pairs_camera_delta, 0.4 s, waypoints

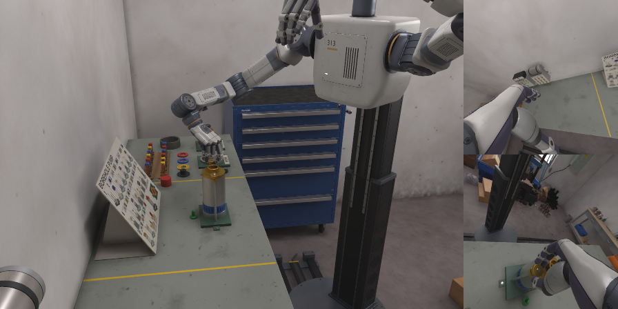R -74 19 1452, 1 92 38, 86 19 -47, 23, tips 15 27 125, 24 65 125, 6 65 126, -10 40 66, -22 39 59. L 148 -253 837, 1 92 39, 79 -24 56, 96, tips 15 12 123, 21 -106 124, 4 -106 125, -13 -107 122, -28 -104 102. Base. Camera 1589, -1 -92 -39

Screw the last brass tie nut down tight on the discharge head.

R: position x=-1 y=+0 z=+1 rotation rx=+0.5 ry=+33.8 rz=+13.8 grip=-17 thumb thumb_x=+0 thumb_y=+9 thumb_z=-2 index index_x=-1 index_y=-5 index_z=-1 middle middle_x=+0 middle_y=-3 middle_z=-2 ring ring_x=+0 ring_y=+0 ring_z=-5 little little_x=+2 little_y=+0 little_z=-4 | L: position x=+0 y=-1 z=+1
